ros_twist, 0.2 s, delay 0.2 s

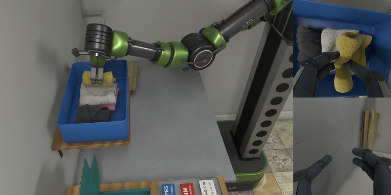R 337 -201 87, 76 1 -64, 64 1 76, 43, tips 0 -31 146, 12 30 147, -12 30 147. L 745 317 435, 21 -11 -97, 0 -99 11, 5, tips 0 10 142, 12 -12 145, -12 -12 145. Base. Camera 574 1041 1001, -1 -73 -68, -100 4 -3

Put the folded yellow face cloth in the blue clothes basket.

right_twist: {linear: {x: 0.000, y: 0.000, z: 0.000}, angular: {x: 0.00, y: 0.00, z: 0.00}}
right_gripper: {position: 0.044}
right_thumb: {thumb_x: 0.000, thumb_y: 0.000, thumb_z: 0.000}
right_index: {index_x: 0.000, index_y: 0.000, index_z: 0.000}
right_middle: {middle_x: 0.000, middle_y: 0.000, middle_z: 0.000}
left_twist: {linear: {x: 0.002, y: 0.025, z: -0.039}, angular: {x: 0.07, y: 0.03, z: 0.00}}
left_gripper: {position: 0.000}
left_thumb: {thumb_x: 0.000, thumb_y: 0.000, thumb_z: 0.000}
left_index: {index_x: 0.000, index_y: 0.006, index_z: 0.001}
left_middle: {middle_x: 0.000, middle_y: 0.006, middle_z: -0.003}
cmd_vel: {linear: {x: 0.000, y: 0.000}, angular: {z: 0.00}}
